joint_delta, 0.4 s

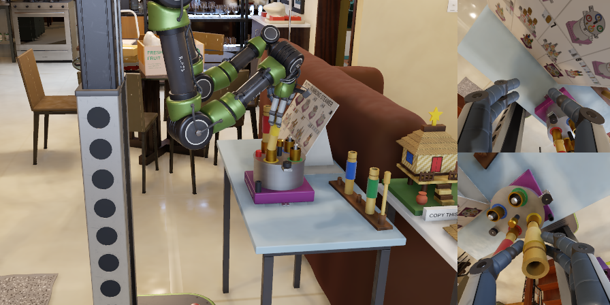R joints -22 3 123 36 -93 153, 412 16 1032, -13 16 -98, -41 -91 -9, 24, tips 0 -22 145, 12 19 146, -12 19 146. L joints 27 8 113 39 -104 123, 490 359 1010, 0 1 -100, 70 -72 -1, 45, tips 0 32 146, 12 -30 147, -12 -31 147. Torso joints 709. Base. Camera 103 -1559 1501, 9 94 -34, 100 -9 1

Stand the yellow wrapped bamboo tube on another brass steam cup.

R472497502455506499485t500515495i500488496m500485494 L500500500500500500501t500500500i500500500m500499500 B500500500
